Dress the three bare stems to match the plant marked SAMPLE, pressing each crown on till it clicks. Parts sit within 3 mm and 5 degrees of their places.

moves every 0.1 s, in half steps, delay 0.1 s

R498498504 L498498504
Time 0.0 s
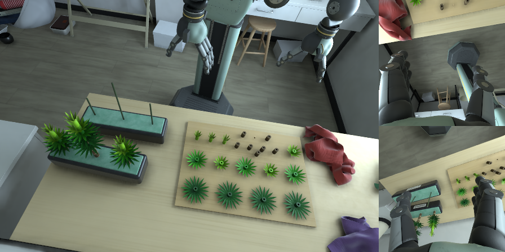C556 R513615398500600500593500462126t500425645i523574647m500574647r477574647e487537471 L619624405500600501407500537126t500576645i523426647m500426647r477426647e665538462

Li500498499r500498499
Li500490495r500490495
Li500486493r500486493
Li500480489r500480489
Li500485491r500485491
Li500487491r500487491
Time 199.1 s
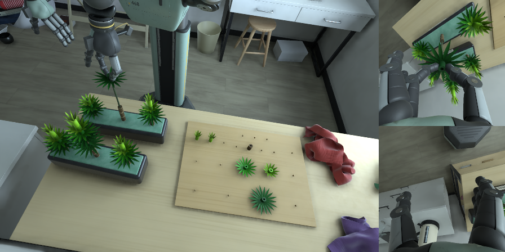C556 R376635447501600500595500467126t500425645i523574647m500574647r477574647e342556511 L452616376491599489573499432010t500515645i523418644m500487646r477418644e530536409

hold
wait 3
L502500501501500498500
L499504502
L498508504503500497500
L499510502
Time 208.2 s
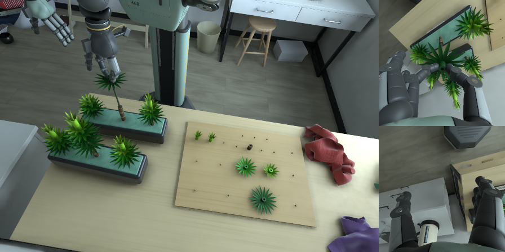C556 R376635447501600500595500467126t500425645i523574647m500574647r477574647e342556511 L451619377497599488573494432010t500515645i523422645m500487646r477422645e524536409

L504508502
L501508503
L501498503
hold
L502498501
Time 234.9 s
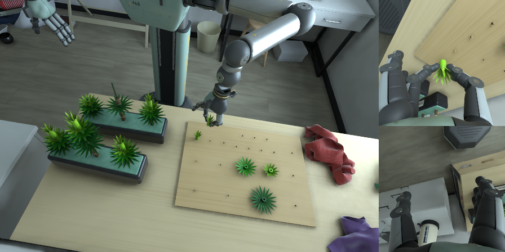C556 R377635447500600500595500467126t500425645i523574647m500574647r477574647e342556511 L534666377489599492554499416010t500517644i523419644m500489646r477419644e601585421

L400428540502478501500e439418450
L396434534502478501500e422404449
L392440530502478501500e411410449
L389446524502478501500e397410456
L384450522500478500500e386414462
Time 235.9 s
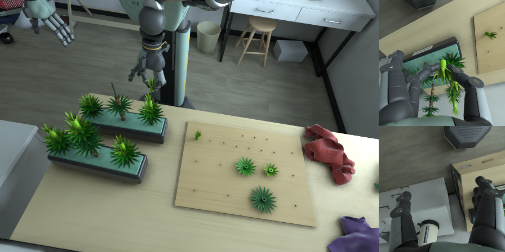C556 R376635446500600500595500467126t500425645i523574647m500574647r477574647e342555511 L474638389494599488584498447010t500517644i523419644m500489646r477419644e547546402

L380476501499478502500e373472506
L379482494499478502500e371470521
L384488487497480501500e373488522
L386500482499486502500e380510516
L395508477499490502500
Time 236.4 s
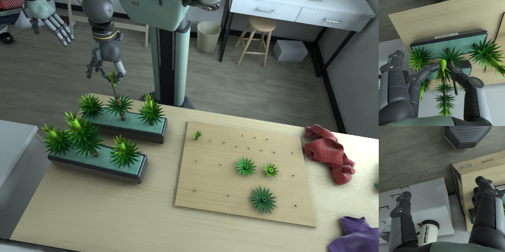C556 R376635447500600500595500467126t500425645i523574647m500574647r477574647e342555511 L441633388498599486593497464010t500517644i523419644m500489646r477419644e512542406

L416514473499494502500
L439518474
L464514478
L481510488
L495504496
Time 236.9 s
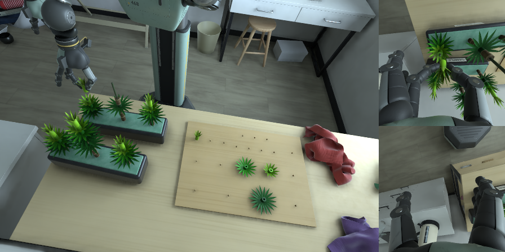C556 R376635446500600500595500468126t500425645i523574647m500574647r477574647e342555511 L422637382498599487595498468010t500517644i523419644m500489646r477419644e495548409

hold
hold
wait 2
L504500502
L506500501
hold
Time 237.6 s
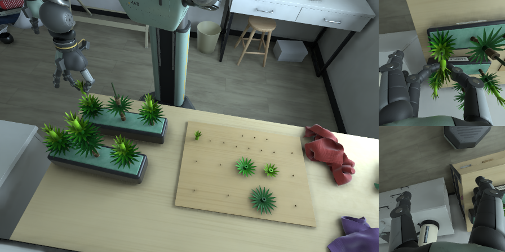C556 R376635447501600500595500467126t500425645i523574647m500574647r477574647e342555511 L422638381497599486595498468010t500517644i523419644m500489646r477419644e495548409

hold
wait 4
L504500502
L503504503
L501508503
L501508503
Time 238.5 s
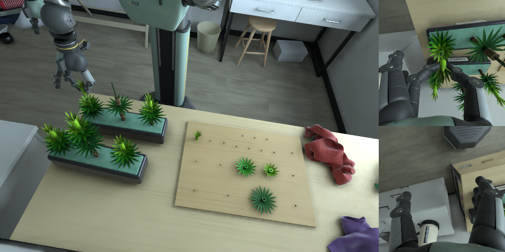C556 R376635447501600500595500467126t500425645i523574647m500574647r477574647e342555511 L422639381497599486595498468010t500517644i523419644m500489646r477419644e495549408

L501508503
L501508503
L501508503
L503508503501500503500
L504508502
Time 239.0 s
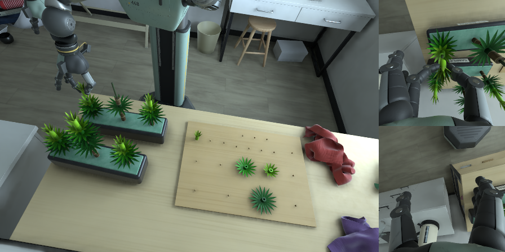C556 R376635447501600500595500467126t500425645i523574647m500574647r477574647e342555511 L421642381497599486595498468010t500517644i523419644m500489646r477419644e495551407

L504508502
L502510501
L501510503
L501508503
L504508502
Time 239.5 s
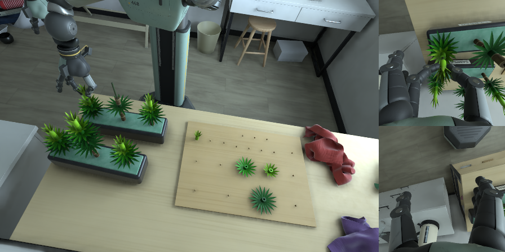C556 R376635447501600500595500468126t500425645i523574647m500574647r477574647e342555511 L421645381496599487595499468010t500517644i523419644m500489646r477419644e495552406

L504508502
L504508502
L504506502
hold
hold
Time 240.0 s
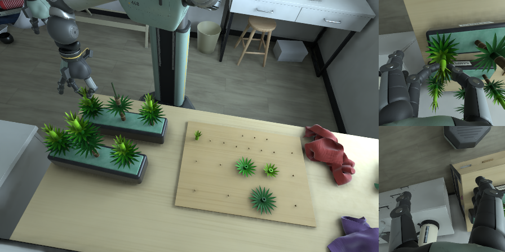C556 R376635446501600500595500467126t500425645i523574647m500574647r477574647e342555511 L421647381496599487595499468010t500517644i523419644m500489646r477419644e495553405

hold
L504500502
hold
L502502501
L502502501
L504502502
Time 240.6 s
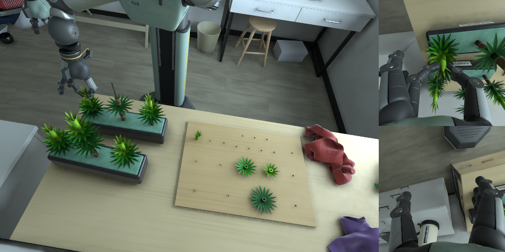C556 R376635447501600500595500467126t500425645i523574647m500574647r477574647e342555511 L421647381496599487595499468010t500517644i523419644m500489646r477419644e495554405

L504502502
L504502502
L504504502
hold
L503506503
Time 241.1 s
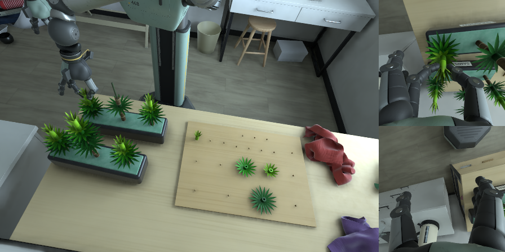C556 R376635447501600500595500467126t500425645i523574647m500574647r477574647e342555511 L421648381496599486595499468009t500517644i523419644m500489646r477419644e495554405

hold
L504508502
L504508502
L504508502
L504510502
L502498501500500500500
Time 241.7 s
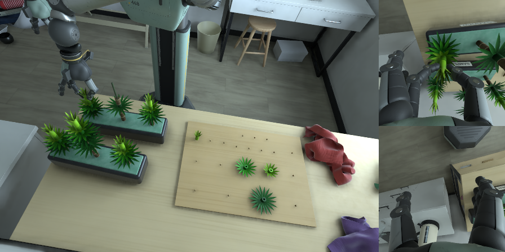C556 R376635447500600500595500467126t500425645i523574647m500574647r477574647e342555511 L421648381496599486595499468009t500517644i523419644m500489646r477419644e495554405

L504498502
hold
L504500502
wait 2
L504498502
L504496502
L504496502
L504494502
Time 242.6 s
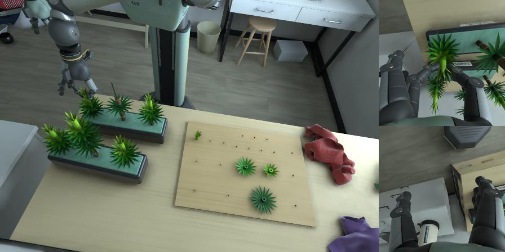C556 R376635446501600500595500467126t500425645i523574647m500574647r477574647e342555511 L421648381496599487595499468010t500517644i523419644m500489646r477419644e495554405

hold
L504492502
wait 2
L504496502t500493497m500512495
L504500502t500498499m500504498
Lt500501500m500499500
hold
Lt500501500
L503498503t500501500m500499500
L506496511t500504500m500497500
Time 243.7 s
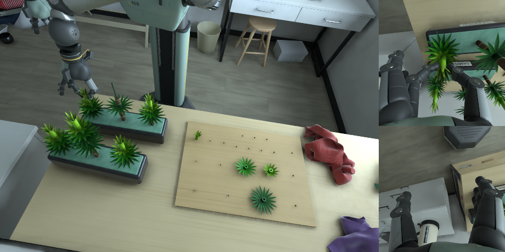C556 R376635447501600500595500467126t500425645i523574647m500574647r477574647e342555511 L421648381496599486595499468013t500518644i523419644m500487647r477419644e495554405

L511492524t500507500i500493496m500491499r500493496
L520480544i500487492r500487492
L533468560t500501501i500487492m500497500r500487492
L552456572t500500501i500487491m500499500r500488491
L569446578i500488491m500501500r500488491e561456505
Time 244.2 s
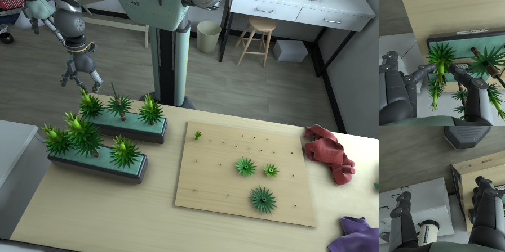C556 R376635446501600500595500467126t500425645i523574647m500574647r477574647e342555511 L427643392496599486595499468026t500524645i523407637m500480646r477408637e503548405

L588446568t500497500m500501500e578446512
L604450558500500500500t500497499i500496497m500505499r500495496e593442521
L617462537498502499500t500499500i500498498m500501500r500498498e608458516
L627472518497502501500t500497499i500499499m500503499r500500499e621478508
L631484495497502501500t500499500i500499499m500498500r500499499e629496503
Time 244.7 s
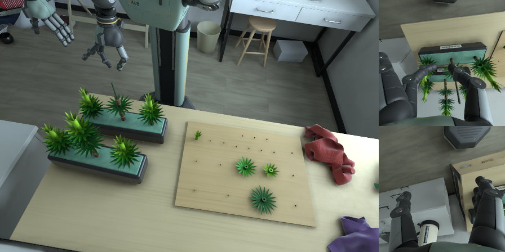C556 R376635447501600500595499467126t500425645i523574647m500574647r477574647e342555511 L453631406495599484594499467021t500521645i523398630m500483646r477398630e531536408

L631494478497502501500e632512507
L627504463497500501500m500498501e629526510
L623510453496500500500e627538513
L620516445496502500500e619540523
L615520440496502500500e608536533
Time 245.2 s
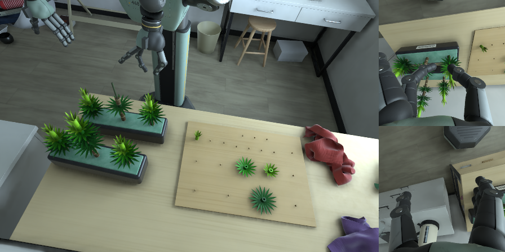C556 R376635446501600500595499467126t500425645i523574647m500574647r477574647e342556511 L486631396493598480594500466022t500521645i523398629m500481647r477397629e567544411

L610524436496502500500e597546533
L607528433494502499500e590562528
L602530429493502501500e580568526
L602530424493502501500e571572526
L600532423494500499500e560574522
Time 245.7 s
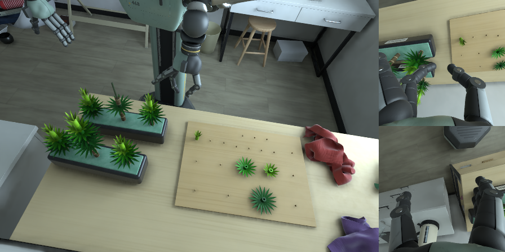C556 R377635446501600500595500467126t500425645i523574647m500574647r477574647e342556511 L515638377490597477593501463022t500521645i523398629m500481647r477397629e592561420

L599536423494500499500e550570521
L595536421494502499500e539558521
L594536418493502501500e527548518
L593538416493500501500e519546511
L591540415493500501500e514544504
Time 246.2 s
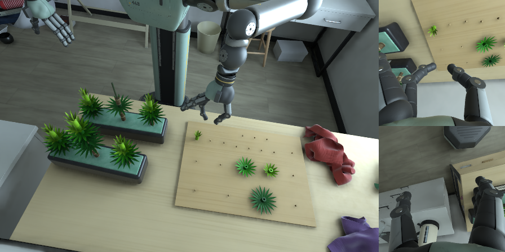C556 R377635446500600500595500467126t500425645i523574647m500574647r477574647e342556511 L540649355488595473592501461022t500521645i523398629m500481647r477397629e603577425

L590542417494502499500e503538493
L586542415494502499500e497524488
L585542413493500501500e488520477
L584542410493500501500
L581546413494502499500
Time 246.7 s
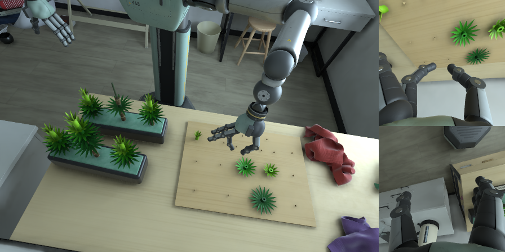C556 R377635446500600500595500467126t500425645i523574647m500574647r477574647e342555511 L564661332486594469592501460022t500521645i523398629m500481647r477397629e601584421

L579548412494502499500
L574550414
L567548420496500500500
L553544432
L541540446
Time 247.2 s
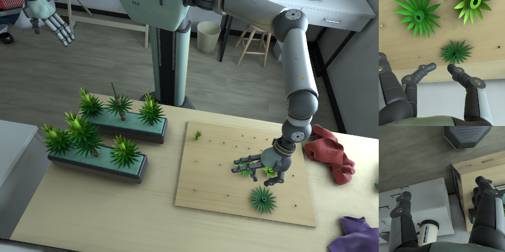C556 R377635446500600500595500468126t500425645i523574647m500574647r477574647e342555511 L585675309485593467591501459022t500521645i523398629m500481647r477397629e586589405

L521528466
L510520482
hold
L497500501
hold
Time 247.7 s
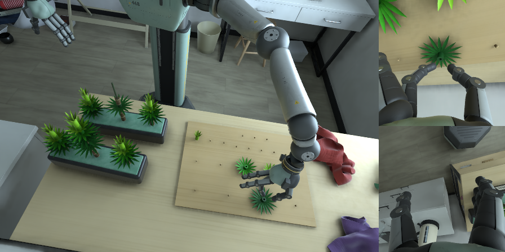C556 R377635446500600500595500468126t500425645i523574647m500574647r477574647e342556511 L589682303485593467591500459022t500521645i523398629m500481647r477397629e578594399

hold
hold
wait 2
L497496503
hold
L497496503
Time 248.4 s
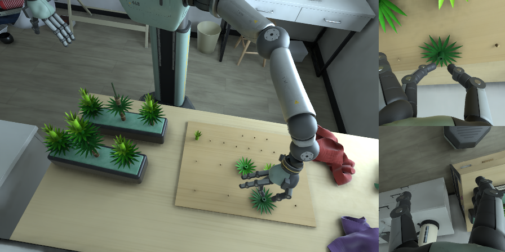C556 R377635446500600500595500467126t500425645i523574647m500574647r477574647e342555511 L589682302485593466591500459022t500521645i523398629m500481647r477397629e578594399

hold
hold
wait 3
L497506503
L495516502
L496526500
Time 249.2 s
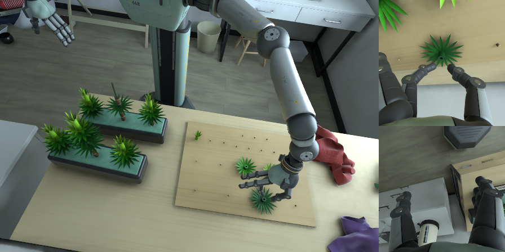C556 R377635446500600500595500467126t500425645i523574647m500574647r477574647e342555511 L588683302485593466591500459022t500521645i523398629m500481647r477397629e578595399

L499532502498502499500t500499500m500502500
L498526504t500496500m500505500
L500516504m500505500
Lt500496501m500505500
L497500503t500496501m500506500
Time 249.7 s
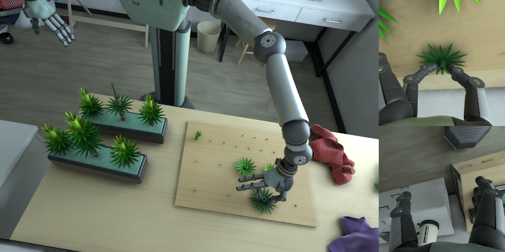C556 R377635446500600500595500467126t500425645i523574647m500574647r477574647e342555511 L588689302485593466591500458015t500518645i523398629m500485647r477397629e577599399

Lt500496500m500501500
Lt500498499m500504498r500501501
Lt500495497i500503502m500508496r500504503
Lt500493496i500506505m500514494r500506505
L499496502t500493497i500506505m500511495r500506505
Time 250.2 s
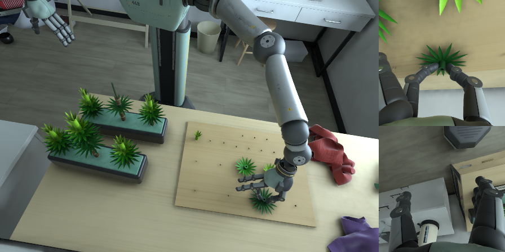C556 R377635446500600500595500467126t500425645i523574647m500574647r477574647e342555511 L588690302485593466591500458011t500516645i523399631m500487646r477399631e577599399

L501486503t500497499i500506505m500507498r500506505
L500472504499498502500i500506505m500505498r500506505
L493452506i500507505r500507505
L484432511500500500500i500504503
L464416524t500497499i500501500r500503502
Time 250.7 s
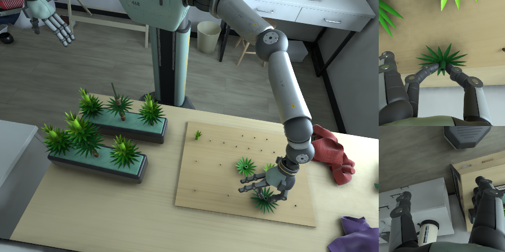C556 R377635446500600500595500467126t500425645i523574647m500574647r477574647e342555511 L587682302484592465591500459011t500516644i523408638m500487646r477408638e581593401

L444410535500502500500i500501500r500502501
L428408541500504500500m500506498r500502501
L417414547502506501500t500496498i500504502m500508497r500503501
L410422548502508501500t500495498i500506503m500509497r500504502
L407428549502508501500t500494498i500507504m500510496r500506503
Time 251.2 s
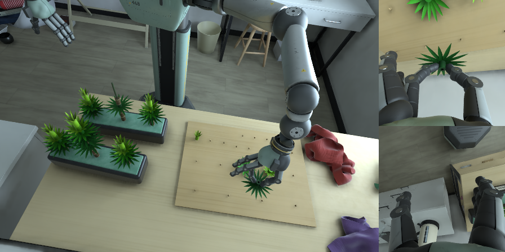C556 R377635447500600500595500467126t500425645i523574647m500574647r477574647e342555511 L570659312483592466590500456011t500516644i523412639m500487646r477413640e592582412

L406432551502510501500t500493498i500506503m500511496r500506503e507472514
L403434554502510501500t500492497i500505503m500512495r500506503
L403438554500508500500i500505503r500505503
L400440555500508500500
L398442554502510501500
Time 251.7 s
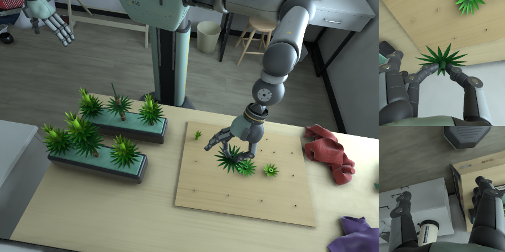C556 R377635446500600500595500467126t500425645i523574647m500574647r477574647e342555511 L544642326481592467586499449010t500515644i523420644m500487646r477420644e594576415

L398444554502510501500e475466487
L396446555502510501500e468448488
L398450556500508500500t500494498i500501500m500511496r500501500e466450488
L397452558500508500500m500510496e461450485
L397456558502510501500t500495499m500509497e454444487
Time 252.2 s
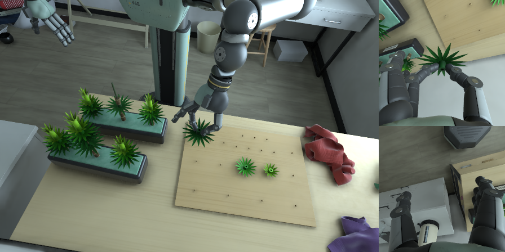C556 R377635446500600500595500467126t500425645i523574647m500574647r477574647e342555511 L517628341479592468581499442010t500515644i523422645m500487646r477422645e586564412

L395456557502510501500t500496499i500499500m500507498r500499499e447446486
L394460559500510500500t500497499i500496498m500506498r500495498e442452484
L394462559500510500500i500493497m500505498r500493497e438456482
L394466559502510501500i500493496r500493497e432446490
L391470560502508501500i500494497r500494497e424444494
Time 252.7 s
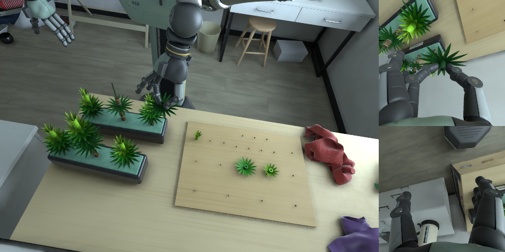C556 R377635446500600500595500467126t500425645i523574647m500574647r477574647e342555511 L488617357477593471576499435011t500516645i523418643m500487647r477418643e570550409

L391474560500506500500m500506498e421454492
L394484559499506502500e418466489
L403494554i500499499
L417502547i500499499r500499499
L437510536
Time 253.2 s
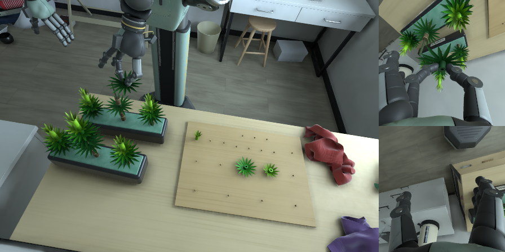C556 R376635447500600500595500467126t500425645i523574647m500574647r477574647e342555511 L460613372475593472573498432011t500516645i523413641m500487647r477413641e549541407

L461514525
L480512515
L495504507500502500500
L501500503
hold
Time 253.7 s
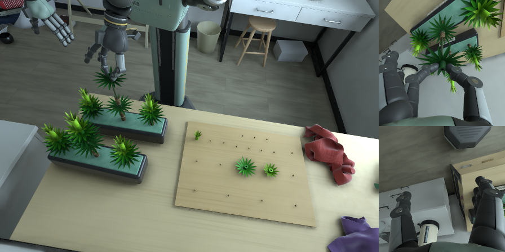C556 R376635446500600500595500467126t500425645i523574647m500574647r477574647e342555511 L452616377475593472573498431011t500516645i523412640m500487647r477412640e543540405

hold
hold
hold
L506500501
hold
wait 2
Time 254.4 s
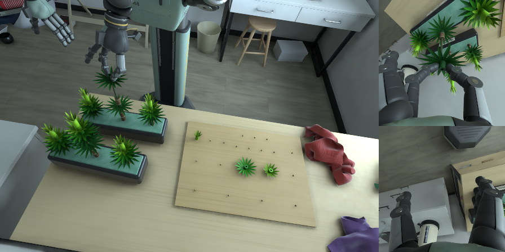C556 R376635447501600500595500467126t500425645i523574647m500574647r477574647e342555511 L452616377475593472573498431011t500516645i523412640m500487647r477412640e544541405

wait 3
L504500502
L503504503
L500506504499500502500
L500508504
L503508503
L504508502
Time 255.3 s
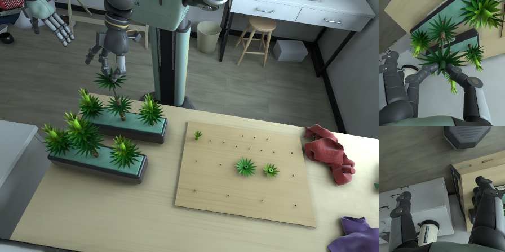C556 R376635447501600500595500467126t500425645i523574647m500574647r477574647e342555511 L452618377475592472573499431011t500516645i523412640m500487647r477412640e544542405

L504508502
L504508502
L502508501
L502508501
hold
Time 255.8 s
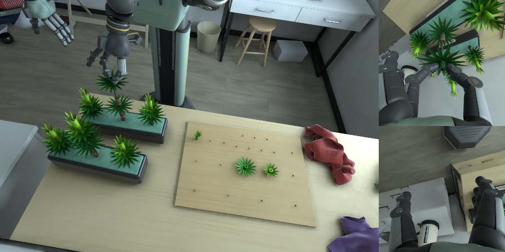C556 R376635447501600500595500467126t500425645i523574647m500574647r477574647e342555511 L452620377475592472573499431011t500516645i523412640m500487647r477412640e544543404

L504500502
hold
hold
L504506502e497498501
L502516501
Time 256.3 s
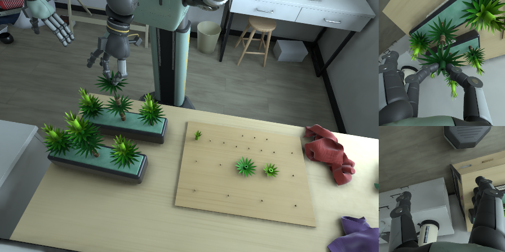C556 R376635447501600500595500467126t500425645i523574647m500574647r477574647e342555511 L452621377475592472572499431011t500516645i523412640m500487647r477412640e544543404

L502532501
L504546502
L504550502
L502548501
L502542501
